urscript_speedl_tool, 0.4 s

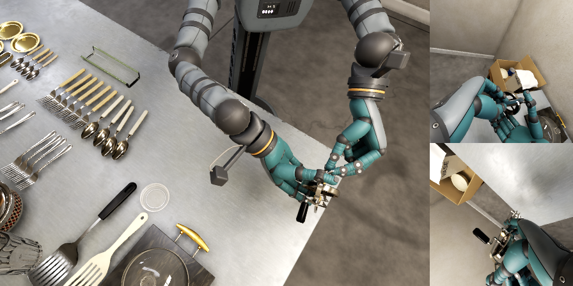R 207 485 149, 88 -5 -48, 8 100 4, 96, tips 13 -16 120, 23 120 117, 4 106 125, -12 103 122, -34 117 93. L 230 461 187, -67 53 -52, -72 -28 64, 0, tips 13 -41 123, 24 -50 125, 5 -53 124, -11 -42 56, -22 -42 51. Camera 1525, 1 89 46, 100 -2 0

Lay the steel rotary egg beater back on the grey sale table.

speedl(in_tool([0.000, 0.000, 0.000, 0.00, 0.00, 0.00]), a=5) # right
rq_move(0) # right
set_thumb([-0.003, -0.014, -0.004]) # right
set_index([0.000, 0.000, 0.000]) # right
set_middle([0.000, 0.000, 0.000]) # right
set_ring([-0.001, 0.003, 0.000]) # right
set_little([0.000, 0.000, 0.000]) # right
speedl(in_tool([0.000, 0.000, 0.000, 0.00, 0.00, 0.00]), a=5) # left
rq_move(255) # left
set_thumb([0.004, -0.001, 0.000]) # left
set_index([-0.003, 0.006, -0.004]) # left
set_middle([0.000, 0.000, 0.000]) # left
set_ring([0.000, 0.000, 0.000]) # left
set_little([0.000, 0.000, 0.000]) # left
